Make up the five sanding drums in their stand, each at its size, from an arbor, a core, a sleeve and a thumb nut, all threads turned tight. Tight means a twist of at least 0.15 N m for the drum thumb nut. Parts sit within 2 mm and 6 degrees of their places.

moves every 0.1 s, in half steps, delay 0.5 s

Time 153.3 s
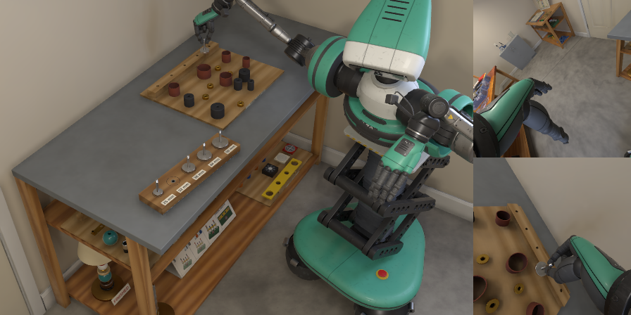C542 R468797750499600502400499502000t515537624i516555625m506545563r490542556l478542551e559790725 L596754514500600500571500570096t515512623i521394624m504394625r487393622l472396602e685750515

R489498387
R489496387e480490500
R491496388
R491498388500502500500
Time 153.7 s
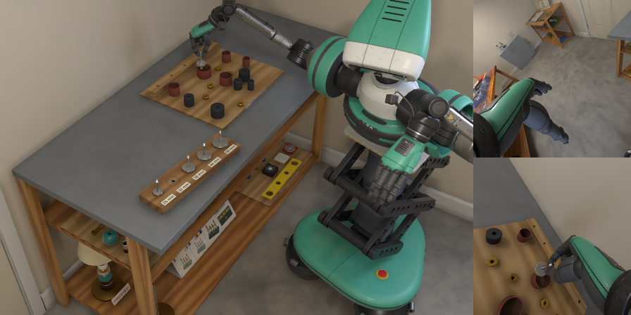C542 R466797726499600502400499503000t515537624i516555625m506545563r490542556l478542551e562794724 L596754514500600500571500570096t515512623i521394624m504394625r487393622l472396602e685750515

R491498388499502502500
R489498387499502502500
R489498387
R489496387e441456489
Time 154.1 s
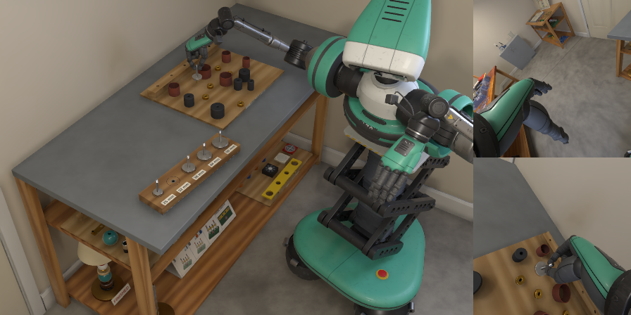C542 R464797703498600502400498504000t515537624i516555625m506545563r490542556l478542551e558794723 L596754514500600500571500570096t515512623i521394624m504394625r487393622l472396602e685750515

R491496388499502502500e439448485
R491498388
R491496388499502502500
R491498388
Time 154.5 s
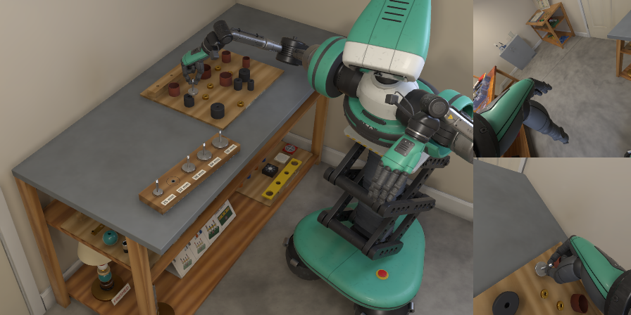C542 R462797680498600502400498505000t515537624i516555625m506545563r490542556l478542551e550790722 L596754514499600500571501570096t515512623i521394624m504394625r487393622l472396602e685750515

R489496387499502502500
R489496387
R492496387
R491498388500500503500
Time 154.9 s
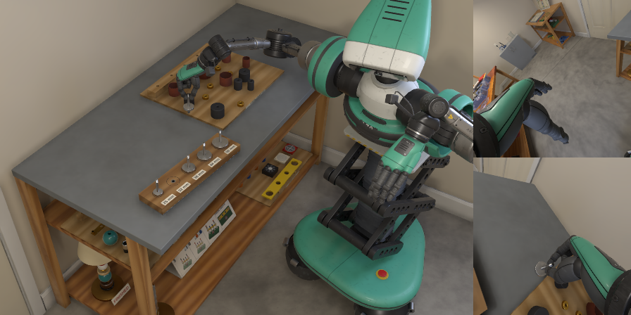C542 R460797656497600502400497506000t515537624i516555625m506545563r490542556l478542551e537779719 L596754514499600500571501570096t515512623i521394624m504394625r487393622l472396602e685750515

R491496388500502503500e448426409
R489496387e456438402
R490498386
R489496387499500502500
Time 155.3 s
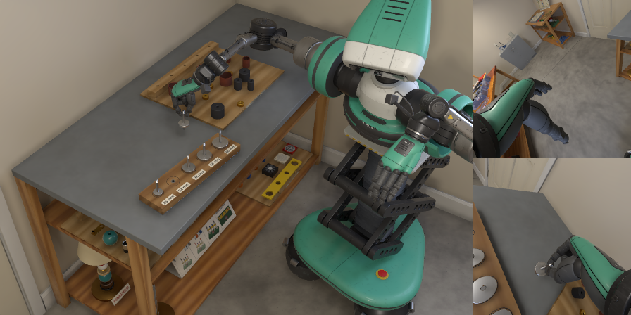C542 R458797633497600502400497508000t515537624i516555625m506545563r490542556l478542551e523764709 L596754514500600500571501570096t515512623i521394624m504394625r487393622l472396602e685750515

R492500390498502503500
R494508401
R493518415
R494528448
